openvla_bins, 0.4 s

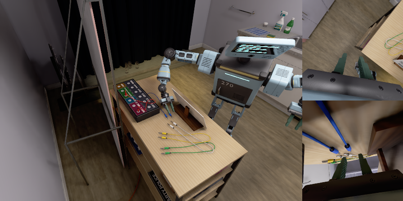R 167 91 1471, 34 92 -18, 91 -27 31, 33. L 762 137 950, -15 86 48, -82 -38 43, 33. Base. Camera 1086, 0 -75 -66

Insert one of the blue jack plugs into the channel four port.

123 129 132 128 129 129 77 128 128 128 128 128 128 77 128 128 128
